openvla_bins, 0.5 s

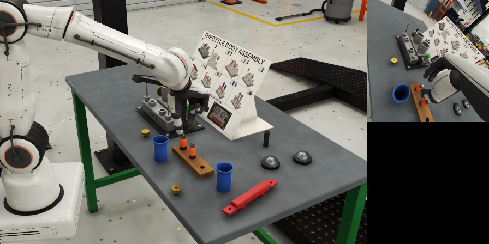R -1 10 1355, 2 86 51, 33 -49 81, 36, tips 21 38 177, 34 95 178, 9 95 178, -14 57 94, -31 56 84. Base. Camera 764, 0 -88 -48

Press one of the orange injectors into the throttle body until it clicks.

128 144 139 126 128 128 68 128 128 128 128 128 128 128 128 128 128 128 128 128 128 128 128 128 128
